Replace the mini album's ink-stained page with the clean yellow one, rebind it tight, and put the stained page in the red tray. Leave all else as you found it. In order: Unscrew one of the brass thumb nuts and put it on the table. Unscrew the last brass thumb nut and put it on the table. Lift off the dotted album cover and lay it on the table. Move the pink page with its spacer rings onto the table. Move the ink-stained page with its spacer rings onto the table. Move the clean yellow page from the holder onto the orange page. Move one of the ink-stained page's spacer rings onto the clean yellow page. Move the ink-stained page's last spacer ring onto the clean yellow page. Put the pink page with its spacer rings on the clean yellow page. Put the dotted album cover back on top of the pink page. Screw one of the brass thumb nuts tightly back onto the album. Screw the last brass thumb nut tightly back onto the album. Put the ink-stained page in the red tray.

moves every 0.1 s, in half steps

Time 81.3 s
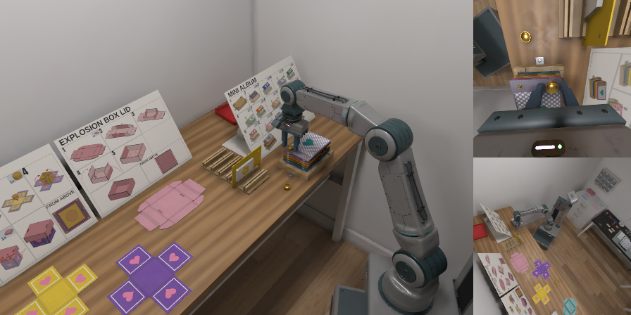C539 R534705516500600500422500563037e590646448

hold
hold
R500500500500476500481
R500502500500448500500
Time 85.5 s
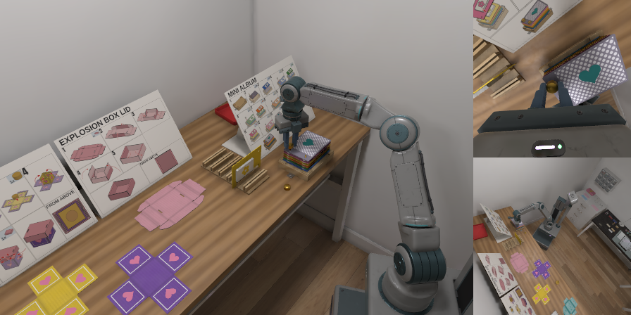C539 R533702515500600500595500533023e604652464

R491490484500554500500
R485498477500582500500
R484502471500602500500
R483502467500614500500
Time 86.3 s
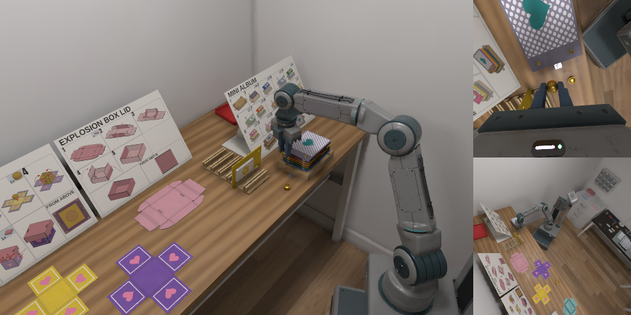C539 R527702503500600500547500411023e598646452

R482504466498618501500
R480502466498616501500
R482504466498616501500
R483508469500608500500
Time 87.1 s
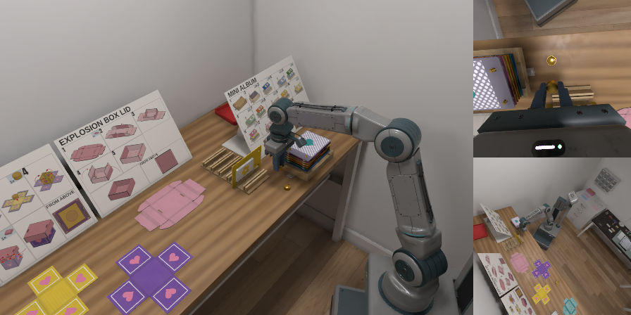C539 R522711493500600499434499425023e593643443

R499572498e499506513
R500572500
R502566501
R500548500
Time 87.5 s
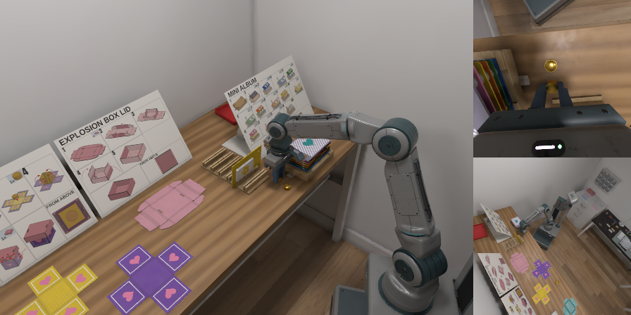C539 R522725493500600500433500426023e592644445

R499530498
R500512500
R500504500500500500514
hold
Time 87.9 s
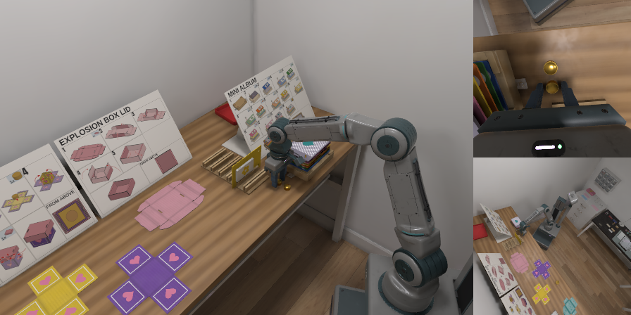C539 R521728493500600500433500426037e592645446

hold
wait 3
R500486500
R500468500
R500438500
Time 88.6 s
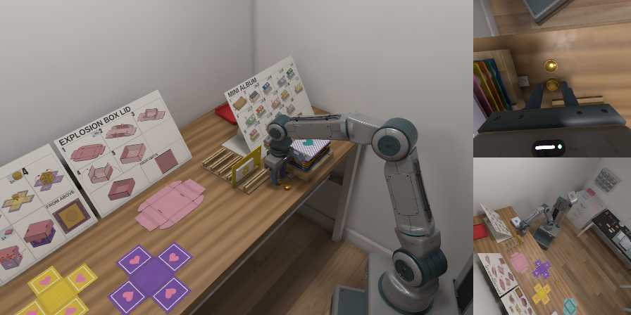C539 R522723493500600500433500426037e592644446

R502416499500500500478
R507402502501506504500
R514406506501514510500
R533428514501530527500
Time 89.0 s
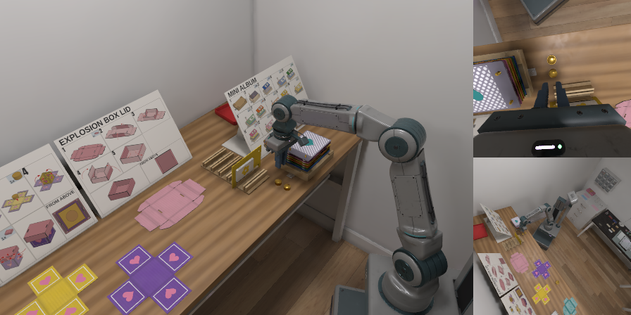C539 R523705494495600501429497430015e595642441

R552454521499544542500
R570476526494558554500
R573490530490562561500
R578494532484564563500
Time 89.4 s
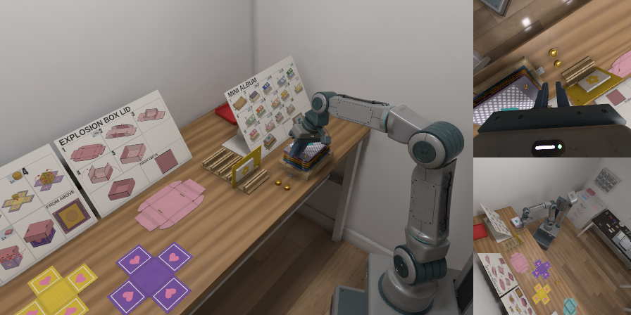C539 R536701500459591505414464463015e608635427

R579494532478560564500
R579492532471556566500
R579492530465552568500
R576490529460546565500
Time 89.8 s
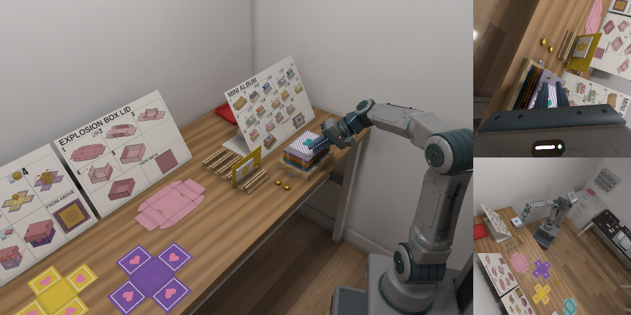C539 R552699506426566511434425507015e614634418

R570490528461538561500
R554492522470526548500
R535494515480516533500
R516498506490506515500
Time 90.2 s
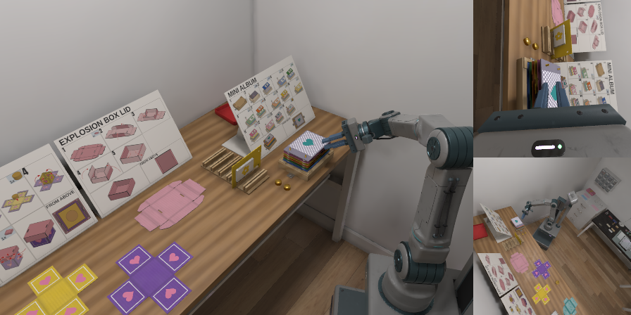C539 R562698510411544514462413532015e617634422

R507500502495502505500
hold
hold
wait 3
R500508500500498500500
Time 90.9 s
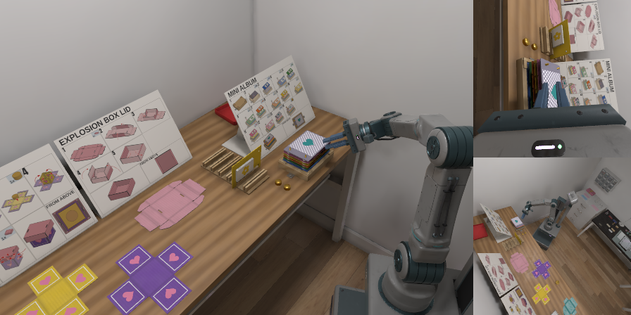C539 R563698510411543513463413533015e617634423

R500520500
R499532502498498501500
R495538504498498501500
R493536506
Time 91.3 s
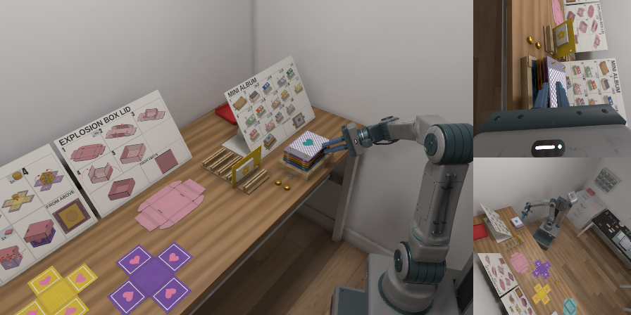C539 R562704510410543511463413533015e617635427

R493526506
hold
R499504502
R497500503
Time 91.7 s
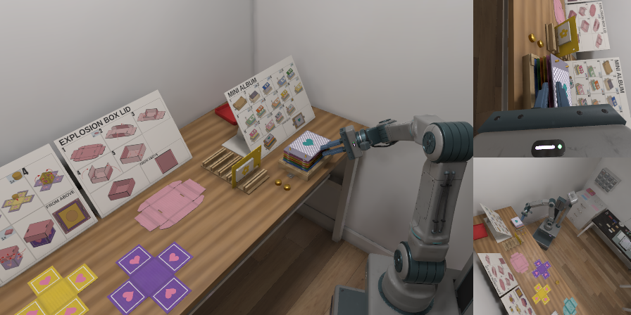C539 R561706511410543511463413533015e618636429

R493500506
R491500507
R491500507
R493498506
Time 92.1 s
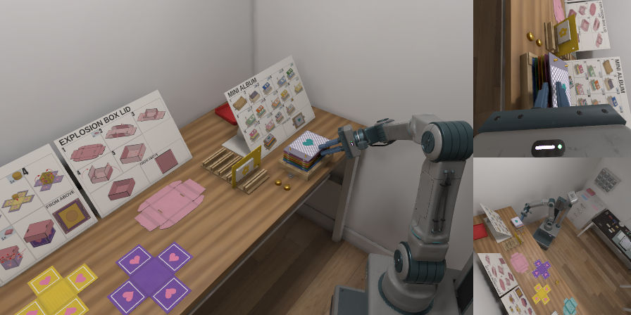C539 R560706513410543511463413533015e617636431

R495494504
R497494503
R496494501502498501500
R497496503511498511500
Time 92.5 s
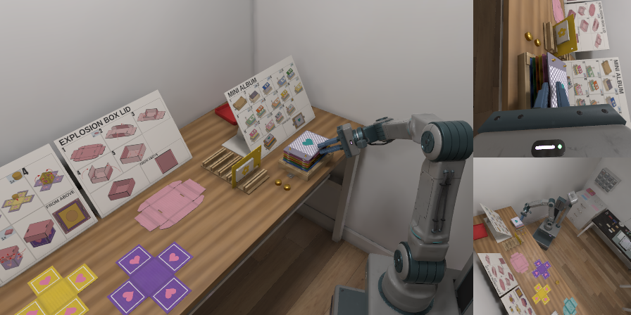C539 R559705513410542511463413532015e617636431

R495496504520500521500
R495500505525500528500
R495500505527500530500e517508531
R496500507525502528500
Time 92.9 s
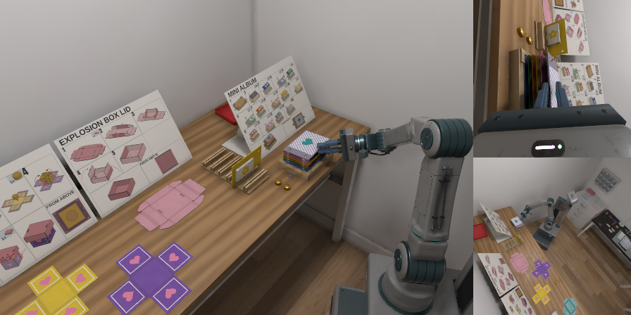C539 R558705514404521517481403516015e619637435

R497500505524502527500
R495502504523500525500
R497502503522500525500
R497502503515500517500
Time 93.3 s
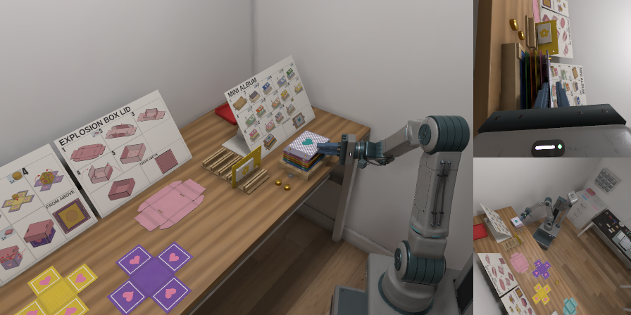C539 R557705515402501519499400501015e621640443

R498506501
hold
hold
hold
R498504501498498499486
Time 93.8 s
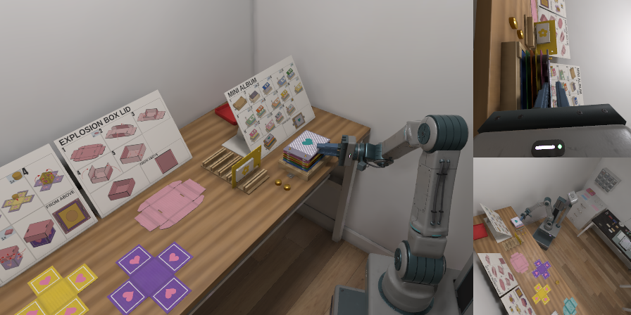C539 R557705515402499519501400499014e622641445

hold
hold
R499500498
hold
